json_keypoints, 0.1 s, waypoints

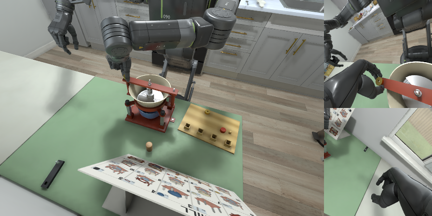R 414 -374 230, 0 0 -100, 100 -1 0, 16, tips 15 25 124, 15 69 125, 7 44 74, -10 40 66, -21 39 60. L 463 -85 202, 0 1 -100, 77 64 0, 21, tips 15 -28 125, 24 -63 125, 7 -65 125, -10 -43 56, -22 -42 50. Base. Camera 866 191 562, -62 -19 -76, -32 95 3
{"right": {"points": [413.3, -374.7, 350.5, 395.6, -374.1, 230.4, 431.6, -374.4, 230.5], "thumb": [15.4, 25.1, 124.3], "index": [15.3, 68.7, 125.5], "middle": [6.5, 43.5, 74.0], "ring": [-10.0, 39.9, 65.9], "little": [-21.2, 38.7, 59.8]}, "left": {"points": [463.7, -85.5, 321.6, 479.3, -71.6, 201.7, 447.6, -98.2, 201.6], "thumb": [14.7, -27.6, 124.6], "index": [23.9, -63.3, 125.4], "middle": [6.7, -64.8, 125.3], "ring": [-10.2, -42.8, 56.0], "little": [-21.9, -41.7, 50.5]}, "base": [0.0, 0.0, 0.000]}

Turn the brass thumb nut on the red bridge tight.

{"right": {"points": [413.1, -373.8, 350.5, 395.1, -373.2, 230.4, 431.9, -373.6, 230.6], "thumb": [15.3, 25.3, 124.3], "index": [15.7, 68.5, 125.3], "middle": [6.5, 43.7, 73.5], "ring": [-10.0, 39.9, 65.8], "little": [-20.9, 38.6, 59.9]}, "left": {"points": [463.6, -84.1, 321.5, 473.3, -62.0, 201.5, 454.6, -106.1, 201.4], "thumb": [14.7, -23.6, 124.6], "index": [23.9, -68.3, 125.4], "middle": [6.7, -69.8, 125.3], "ring": [-10.6, -42.2, 55.8], "little": [-20.8, -40.0, 51.9]}, "base": [-0.2, 0.1, 0.000]}
